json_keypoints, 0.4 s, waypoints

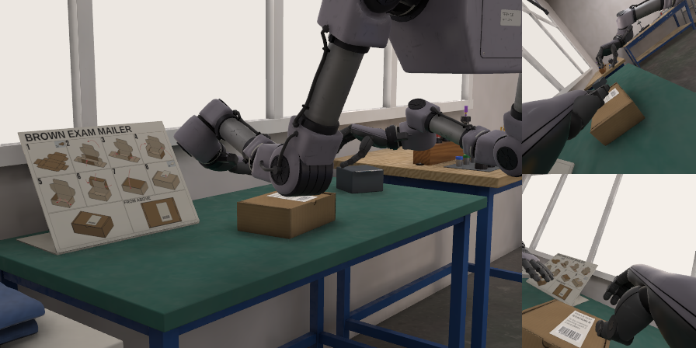R 585 -176 978, 36 63 -69, 70 31 64, 35, tips 15 22 124, 23 72 125, 5 72 125, -13 72 122, -33 72 109. L 542 142 909, 12 -27 -96, -38 88 -29, 28, tips 55 -104 74, 30 -142 99, 5 -153 102, -20 -145 98, -44 -122 86. Base. Camera -786 963 1221, 83 -54 -16, -55 -84 0
{"right": {"points": [541.9, -251.3, 1061.2, 565.3, -184.5, 960.5, 603.8, -167.3, 995.9], "thumb": [15.3, 21.9, 124.1], "index": [22.7, 71.5, 125.4], "middle": [5.0, 72.2, 125.4], "ring": [-13.1, 72.5, 121.6], "little": [-33.4, 72.5, 109.4]}, "left": {"points": [528.0, 173.9, 1023.9, 532.8, 163.1, 902.1, 551.3, 120.6, 916.2], "thumb": [55.2, -104.1, 74.0], "index": [30.1, -141.9, 99.0], "middle": [5.0, -153.2, 102.0], "ring": [-20.1, -144.7, 97.6], "little": [-44.2, -121.9, 85.7]}, "base": [0.0, 0.0, 0.000]}

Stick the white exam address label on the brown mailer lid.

{"done": true}
